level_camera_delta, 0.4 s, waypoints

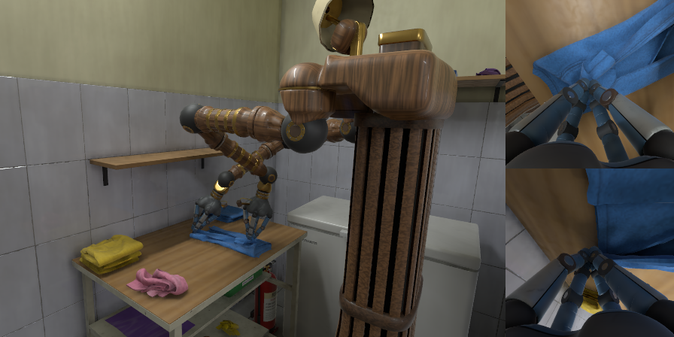R -264 546 1391, -51 86 -2, 9 3 -100, 2, tips 0 -9 182, 12 -1 184, -1 12 185, -10 1 184. L 5 528 1278, -24 97 0, -95 -24 22, 3, tips 0 9 183, 12 0 184, -1 -13 184, -10 -2 184. Base. Camera 592, 0 17 98, 100 -3 0

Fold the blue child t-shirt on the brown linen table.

R490496490500500500498t500511494i485501493m501483492r515499493 L484494478500500500497t500487494i484500492m501516491r514502493 B499500500
